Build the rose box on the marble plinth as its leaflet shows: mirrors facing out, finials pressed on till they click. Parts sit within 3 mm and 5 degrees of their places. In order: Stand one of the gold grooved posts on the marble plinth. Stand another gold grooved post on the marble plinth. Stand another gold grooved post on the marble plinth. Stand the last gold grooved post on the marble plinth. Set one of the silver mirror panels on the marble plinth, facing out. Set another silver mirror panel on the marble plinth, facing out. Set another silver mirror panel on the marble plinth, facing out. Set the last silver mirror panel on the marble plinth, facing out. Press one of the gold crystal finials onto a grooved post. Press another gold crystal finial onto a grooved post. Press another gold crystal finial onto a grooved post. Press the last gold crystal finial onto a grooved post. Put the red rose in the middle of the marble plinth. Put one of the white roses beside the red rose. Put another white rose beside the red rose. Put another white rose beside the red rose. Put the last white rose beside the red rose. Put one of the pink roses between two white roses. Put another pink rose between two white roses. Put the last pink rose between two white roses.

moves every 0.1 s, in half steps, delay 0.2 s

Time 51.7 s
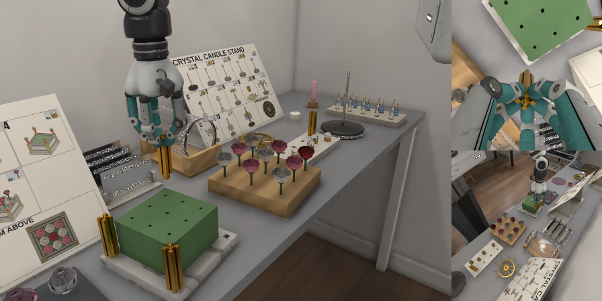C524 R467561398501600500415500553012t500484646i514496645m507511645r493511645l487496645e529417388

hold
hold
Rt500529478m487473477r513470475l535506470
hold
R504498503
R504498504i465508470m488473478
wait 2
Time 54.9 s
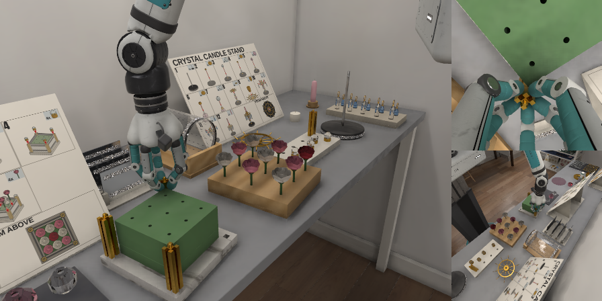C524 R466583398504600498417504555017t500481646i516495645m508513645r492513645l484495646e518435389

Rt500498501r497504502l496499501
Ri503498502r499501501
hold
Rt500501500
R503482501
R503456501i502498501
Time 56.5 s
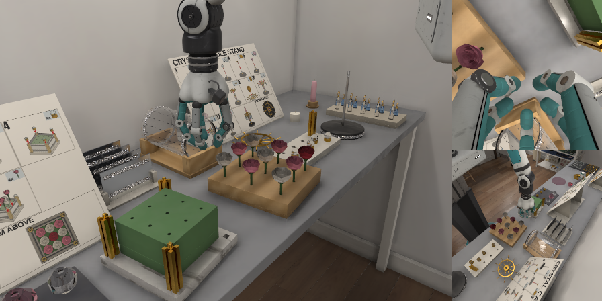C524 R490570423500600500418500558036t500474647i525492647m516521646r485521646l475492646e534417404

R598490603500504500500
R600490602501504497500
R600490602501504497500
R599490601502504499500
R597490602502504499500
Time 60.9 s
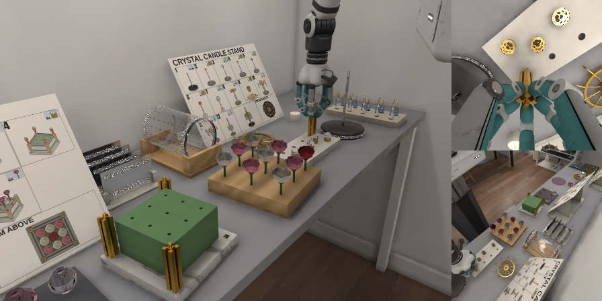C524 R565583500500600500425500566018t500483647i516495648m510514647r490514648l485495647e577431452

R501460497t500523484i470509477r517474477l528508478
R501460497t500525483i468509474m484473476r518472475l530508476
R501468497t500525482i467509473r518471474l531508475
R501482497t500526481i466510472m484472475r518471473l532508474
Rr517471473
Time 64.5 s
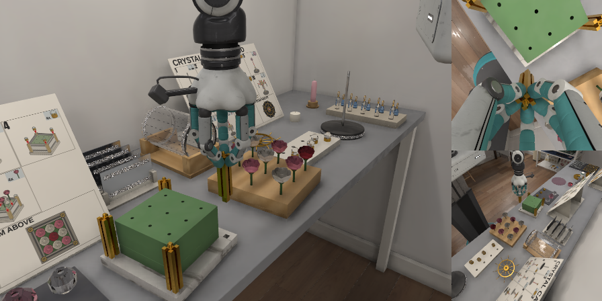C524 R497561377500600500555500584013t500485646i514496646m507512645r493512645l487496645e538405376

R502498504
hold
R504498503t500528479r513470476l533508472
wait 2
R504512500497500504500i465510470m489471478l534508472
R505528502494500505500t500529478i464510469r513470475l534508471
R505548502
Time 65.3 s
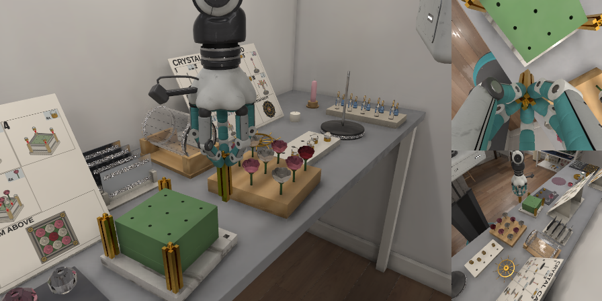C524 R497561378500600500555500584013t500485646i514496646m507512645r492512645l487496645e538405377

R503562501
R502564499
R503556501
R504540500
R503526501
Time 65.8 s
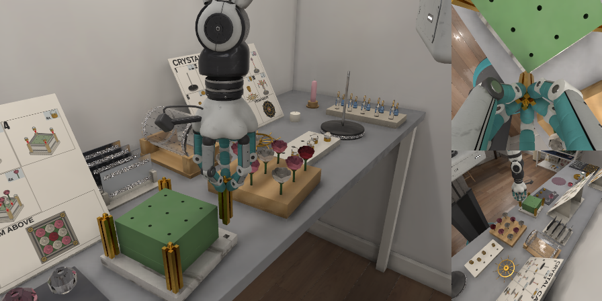C524 R497574378498600497555503584013t500485646i514496646m507512645r492512645l487496645e529415378

hold
R503502501
R503498501
Rt500530477i463510468m490471478l535508470
R503500501t500523484i471508478m489479484r513478483l528506479
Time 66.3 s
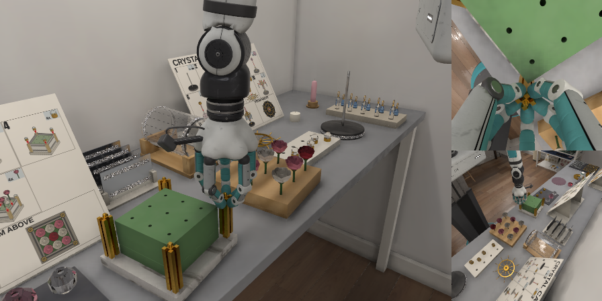C524 R498581378498600497555503584013t500485646i514496646m507512645r492512645l487496645e525420378

R503506501t500508495i489503494m497491495r503491495l511502494
R503512501t500499500i500500501m501500500r499500500l500500501
R503508501i501500500l499500500
R503502501m500500499r500500499
Rt500500499i500500499m500500499l500500499
Rt500498499i502499499m502502499r498502499l498499499
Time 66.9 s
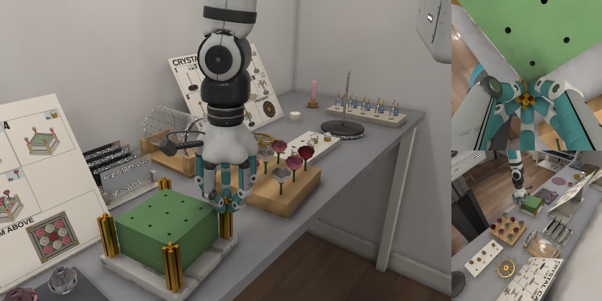C524 R498583378498600497555503584017t500482647i516495647m508513646r491513646l485495646e524422378

Rt500494499i506498499m505505500r495505500l494498499
Rt500494500i507497500m506506501r494506501l493498500
Rt500496500i507497500m504504501r496504501l495498501
Rt500499501i506497501m502502502
hold
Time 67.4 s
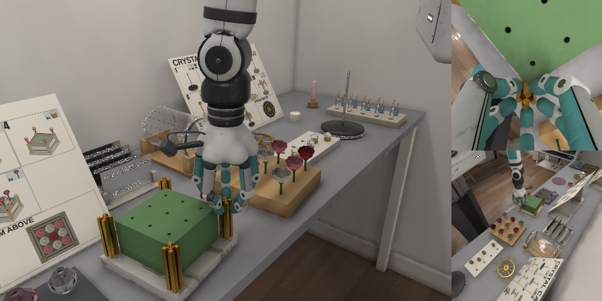C524 R498583378498600497555503584030t500476646i520494645m513518645r487518646l479493645e524422378

Ri504497502l500500501
R501494502
R501470502i503497502
R501446502t500499500i503497502l499500500
R495444507500494500500i500500501
R484456517503486496500i498501500
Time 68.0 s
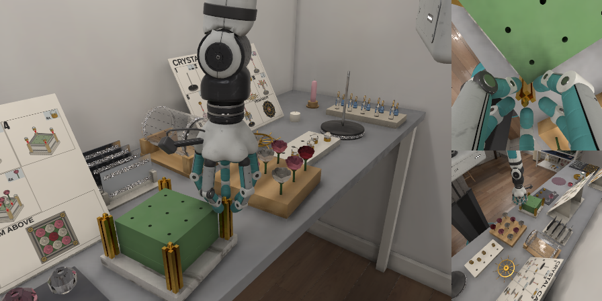C524 R497581378498600497555503584032t500476647i525492647m514520647r486519646l478492647e525420378

R458474536504470496500r500501500
R432490556504452498500i498501499
R415494571502440499500
R406492580502432499500
R399490585501428502500
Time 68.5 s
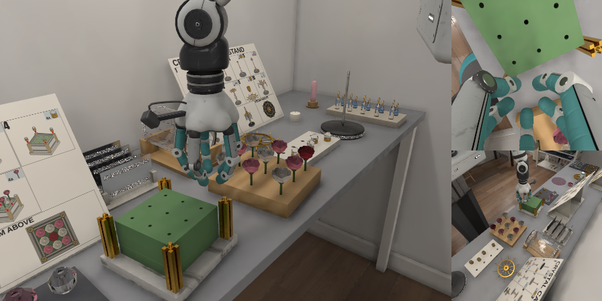C524 R488571385500600499535501594033t500475647i524492647m514519647r486520646l477492647e529415382

R395490590501424502500
R393490591500424500500
R396490587500424500500
R405490578501430502500
R417492570501440502500
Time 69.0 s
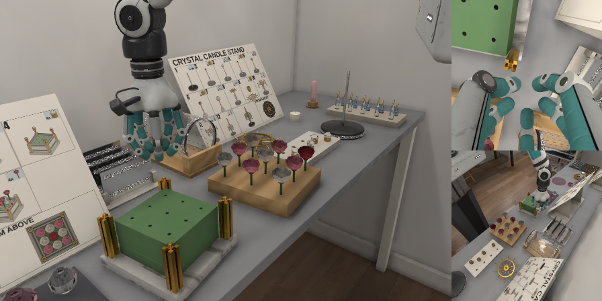C524 R460569408501600500468501595033t500475647i524492647m514519647r486520646l477492647e523428393

R439510552501456502500
R461526535501470502500
R483528515
R496518506501496502500
R503508501
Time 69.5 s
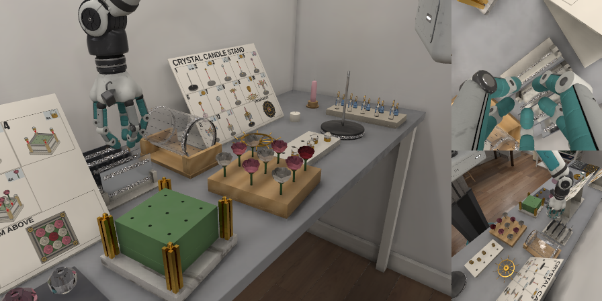C524 R440571425501600500427501568033t500475647i524492647m514519647r486520646l477492647e517446401

hold
hold
hold
R504524500
R509546500
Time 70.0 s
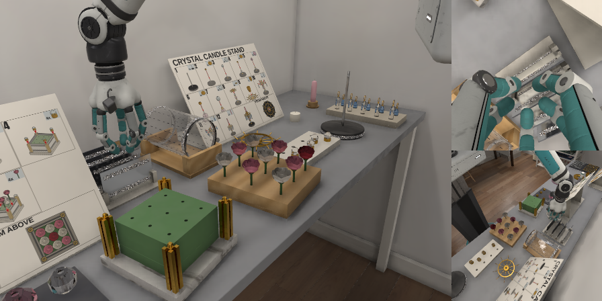C524 R439574425500600500426500567033t500475647i524492647m514519647r486520646l477492647e516448401

R507550501
R503534501
R503524501
R503516501
R503508501
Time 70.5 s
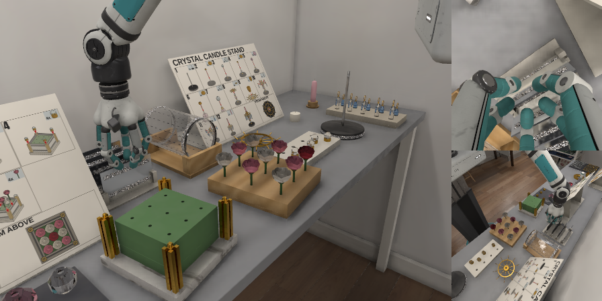C524 R440584425501600500426500567033t500475647i524492647m514519647r486520646l477492647e514455401

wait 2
Rt500502500i498501500m499498500r500499501l502501500
Rt500506500i495502500m497495500r502496501l505502500
Rr502496500
Rt500506500i495502500m496495500r504495500l505502500
Rt500506500i495502500m496495500r504495500l505502500
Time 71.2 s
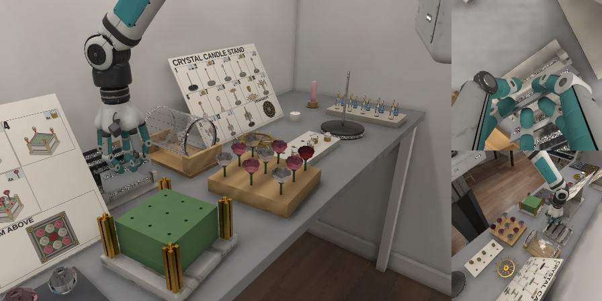C524 R440586425500600500426500567030t500477647i522493647m513518647r486519647l478493647e514457402

Rt500506500i495501500m496495500r504495500l505501500
Rt500506499i495501499m496495499r504495499l506501499
Rt500506499i494502499m499498499r504495499l506502499
Rt500505500i495502500r504495500l506502500
Rt500504500i495502500r500499499l506503499
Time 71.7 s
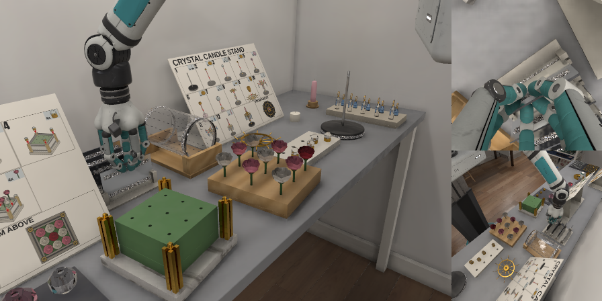C524 R440586425500600500426500567012t500487647i515494647m508512648r491512647l485495647e514457402

Rt500505500i494503499l507503499
Rt500506499i492503499l509504500
R503494501i491503501l509503500
R504474500t500504498i491503499m498496498r502496498l509503498
R503450501t500506496i492502493m496493496r504493496l509503492
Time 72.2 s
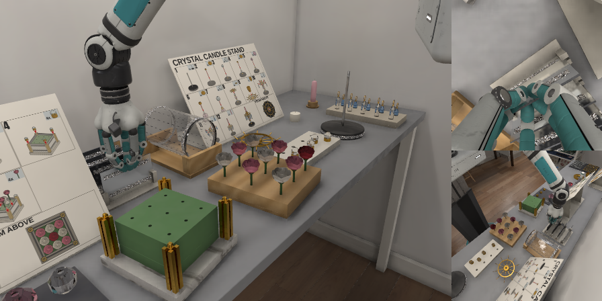C524 R440586425500600500426500567010t500492648i512496649m508513648r492513647l489497650e514457402

R503432501i492502492r504493497
R503428501
R503442501t500504497i493502494r503494497
R503462501i493503495l508503495
R503482501
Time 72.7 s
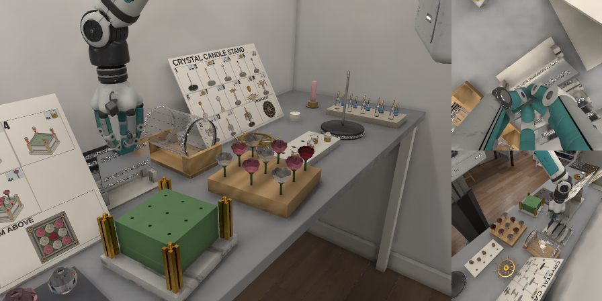C524 R440574425500600500426500567007t500493647i511497649m508512647r493512647l489497649e516447401

Ri493503496
Rl507503496
Ri494503496
R505494497
R521488479500498500500l507504496
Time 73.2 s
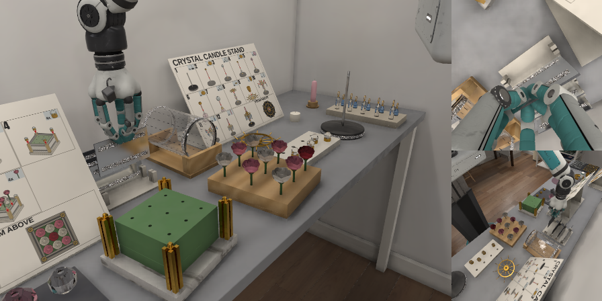C524 R440569425500600500426500567007t500493647i511496648m508512647r493512647l489497648e517444401

R538478455501496502500l506504496
R558468427501494502500t500503498
R573460408498494501500
R581458398497492499500
R585462396499492498500i495504496l506504496
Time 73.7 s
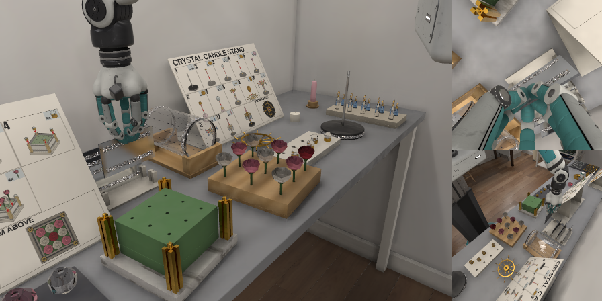C524 R447565416500600501424499565007t500493646i511496648m508512647r493512647l489497648e520433396

R585472393499492498500
R585482391499494498500
R585494391500494500500t500503498l505504496
R585504396500492500500
R575508407499492498500i495504497
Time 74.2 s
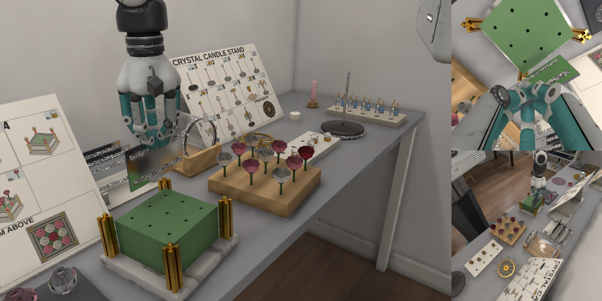C524 R469557387500600500420500560007t500493646i512497648m508512647r493512647l489497648e531413381

R562508422497494499500
R545506447t500503498
R529504468499498498500
R515500486l505505497
hold
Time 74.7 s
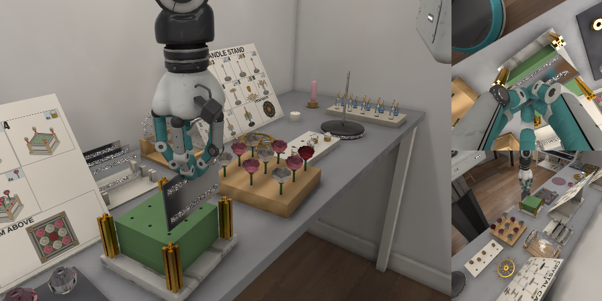C524 R487559363499600500417499555008t500492646i512496648m508512647r493512647l489497648e536407369

R503498501498500501500l504505497
Ri496504497
hold
hold
R500506500501502502500
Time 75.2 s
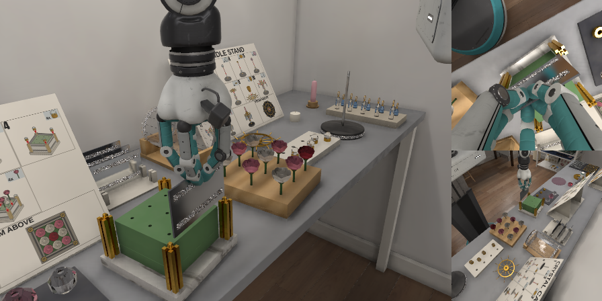C524 R488560361500600500416500555008t500492646i512497648m508512647r493512647l489497648e537407368

R500516500501504502500
R501518502t500502498
R503514501
R503506501
hold
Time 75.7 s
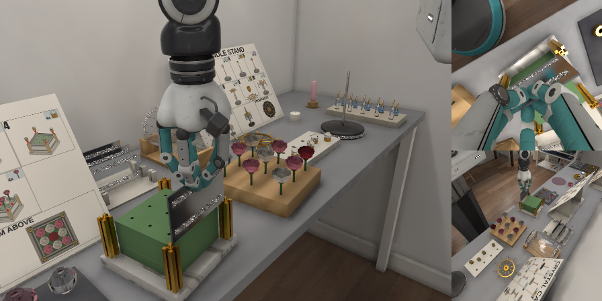C524 R488563361499600500417499556008t500492645i512496647m508512647r493512647l489497648e535409367

hold
hold
R503524501l503505497
R503552501
R503564501i497504497
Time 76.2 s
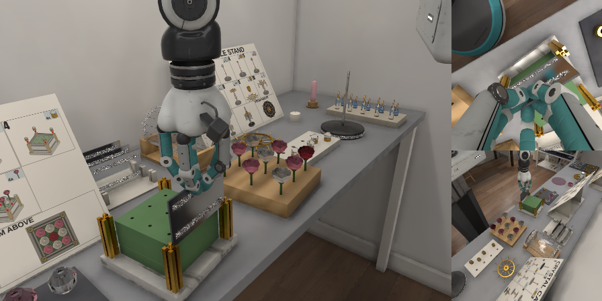C524 R488564361499600500417499556008t500492645i512496647m508512647r493512647l489497648e534410367

R503562501
R504548503t500498500i501503499m499498498r500497498l499504499
R504530503t500489500i508501500m502502499r497502499l491501500
R503514501t500484501i513499501m505506500r495506500l485499501
Rt500487501i512498500m505506500r495505500l487498500
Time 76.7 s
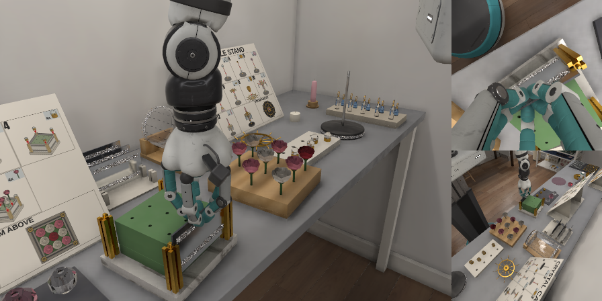C524 R488579361500600500417500556008t500491645i512496647m508512647r493512647l488497647e525421366

Rm505505500r495505500l491497500
Rt500499500i502498499m502502500r498502500l498498499
Ri499499500l501499500
Rl503500500
Ri498500500l503500500
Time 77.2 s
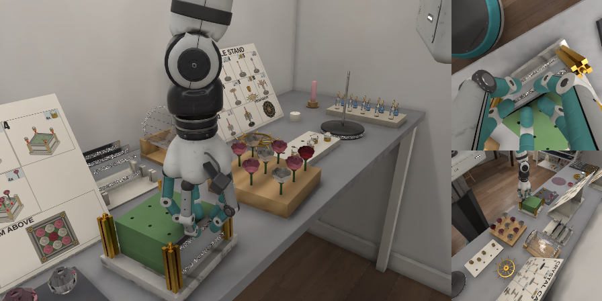C524 R488581361499600500417499556030t500476646i524494647m513518646r487518646l474495647e524423366

Rt500501501
R503494501l501499500
R503474501l501499500
R500454504t500498500i502499500m501501500r499501500l498499500
R490450516
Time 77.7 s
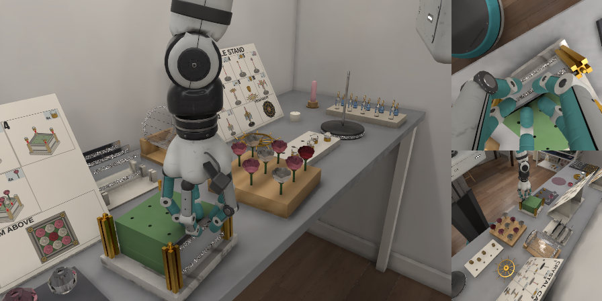C524 R488581361499600500417499556029t500477647i522494647m513518646r487518646l478494647e524423366

R478456533500502500500i501499500l499499500
R455472558500504500500i500499500r499501500
R440490581499504498500
R427496596499506498500
R422496603500506500500
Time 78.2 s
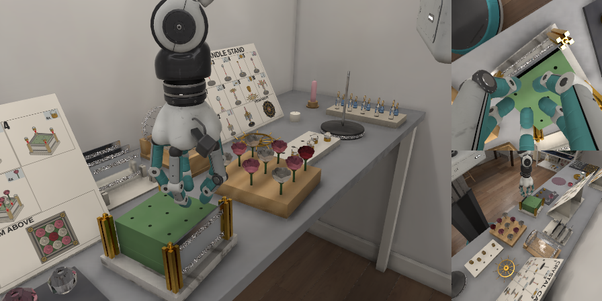C524 R482570368499600500418499557032t500475647i524493647m514519646r486519646l476493647e528416371

R418494605501506502500
R418494605501506502500
R420492604500506500500
R421492606502506499500
R419492607503506501500
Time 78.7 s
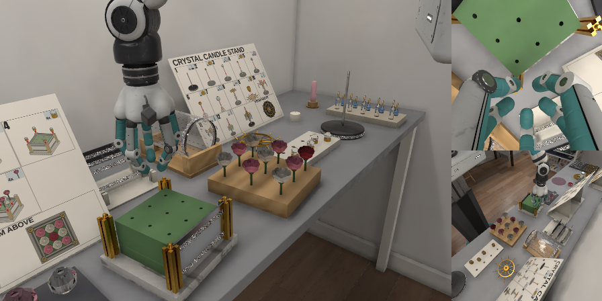C524 R460570396500600499421500561033t500475647i523493647m514519646r486520646l476493647e522426387

R422492603501506502500
R430492593501504502500
R439496579501504502500
R455512558
R472528538501502502500
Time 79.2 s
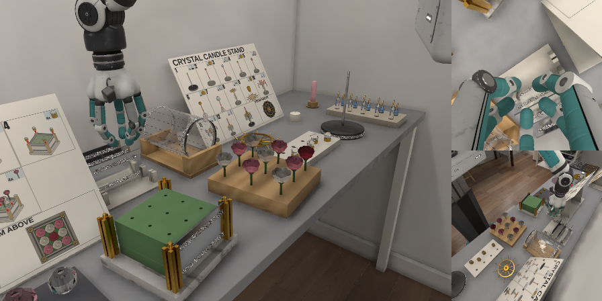C524 R439568424501600499424501565033t500475647i523493647m514519646r486520646l476493647e517444400

R488528517
R498518505
R503508501
hold
hold
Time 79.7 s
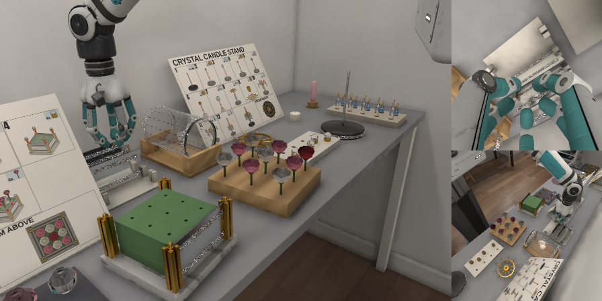C524 R432574433501600500425501567033t500475647i523493647m514519646r486520646l476493647e515459404

hold
R503522501
R503546501
R504550500
R503536501
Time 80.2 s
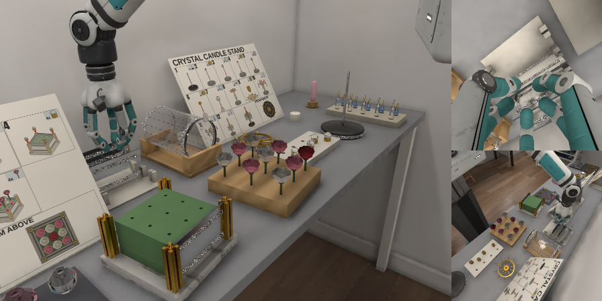C524 R432578433500600500425500567033t500475647i523493647m514519646r486520646l476493647e514460404

R503524501
R503516501
hold
R503500501
Rt500502500i498500500m499499500r501499500l502501500
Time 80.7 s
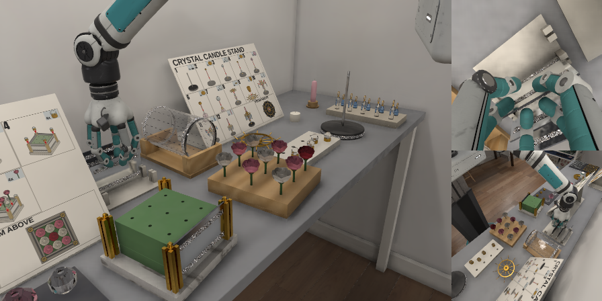C524 R432586433500600500425500567033t500475647i523493647m514519646r486520646l476493647e514469404

Rt500505500i495501500m497497500r503496500l506502500
hold
Rt500505500i495502500m497496500r503496500l506502499
Rt500505500i495502500m498496500r503496500l506502499
Rt500505500i495502500m498496500r503496500l505502500
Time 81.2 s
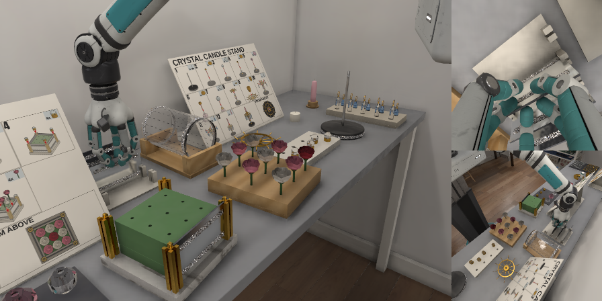C524 R432586433500600500425500567025t500480647i519493647m512517646r488517647l481494647e514470404

Rt500505500i495502500m497496500r503496500l505501500
Rt500505500i494502500m497496500r503496500l505501500
Rt500505500i494502500m497496500r503495500l506502500
Rt500505500i494502499m500500499r500500499l506502499
Rt500506500i492503500m500500499r500500499l508503500
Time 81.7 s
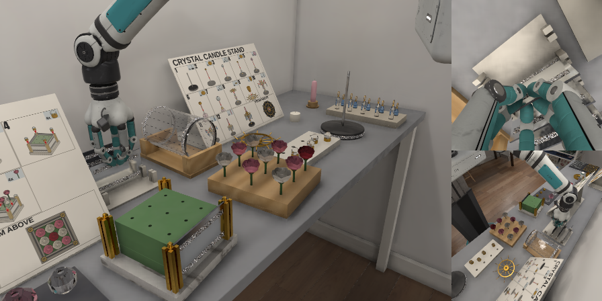C524 R432586433500600500425500567013t500487647i513495648m509512647r491512647l488495647e514470404

Rt500507499i491503501l509503501
R503494501t500503498i491503499m498497498r502496498l508503499
R503474501t500505496i492502493m496494497r504493497l508502493
R503450501
R503432501
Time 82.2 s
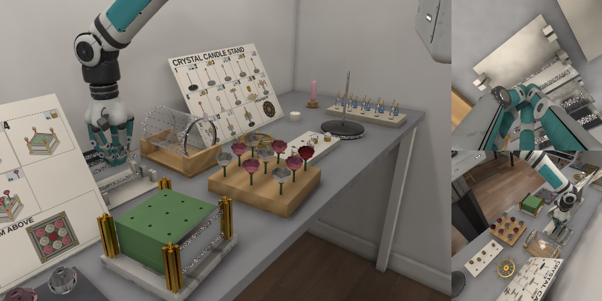C524 R432585433500600500425500567013t500489648i509497651m509514647r491513647l491497651e514469404

R503428501l507502495
R503442501
R504462500t500504498i494502496l506503496
R504482500
Ri494503496
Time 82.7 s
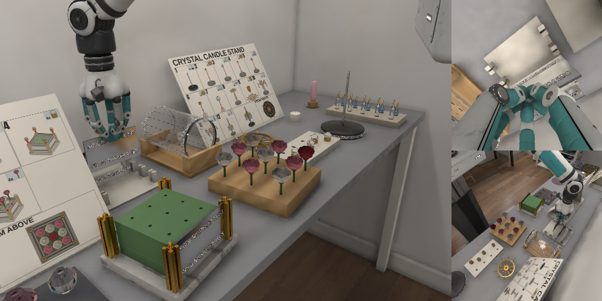C524 R431570433500600500425500567010t500490647i510497648m508512647r492512647l490497648e515456404

hold
Rl506503496
Rt500503497
R504496500i495503496
R515490486500510500500t500503498l505503497
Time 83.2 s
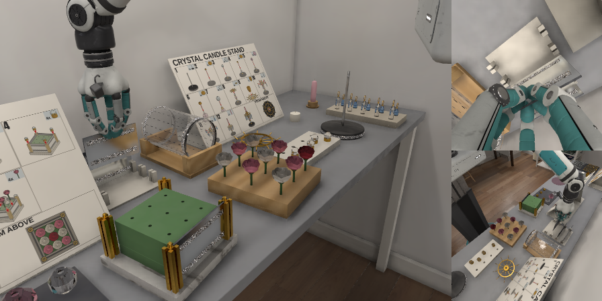C524 R432569433500600500425500567010t500490647i510497648m508512647r492512647l490497648e515455404

R532482466500522500500
R552472443500534500500l505504497
R567464422500546500500
R571460409500556500500t500503498
R569460401500558500500
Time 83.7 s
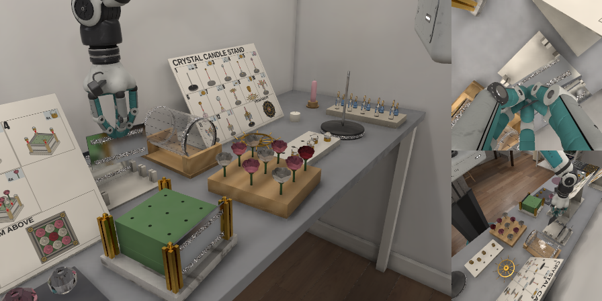C524 R439565423500600500440500580010t500490646i510497647m508512647r492512647l490497648e517443400

R564464395500560500500
R558470391497562499500l504504497
R546482386497562499500
R537492381499562498500
R526502378499562498500i496504497
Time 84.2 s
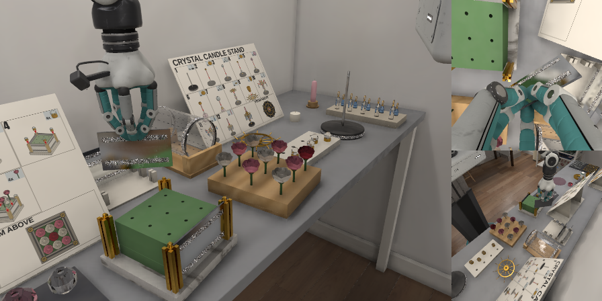C524 R456556395499600500492500600010t500490646i510497647m508512647r492512647l490497648e526421387

R517508380498560501500
R513512395498552501500
R508510413498542501500
R505506437500532500500t500502498
R503504461500520500500
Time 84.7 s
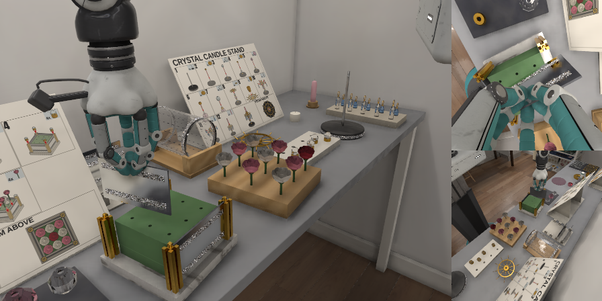C524 R461558364500600500543500590010t500490646i510497647m508513647r492512647l490497648e527417370

R504502480498510501500
hold
Rl503505497
R503496501
hold
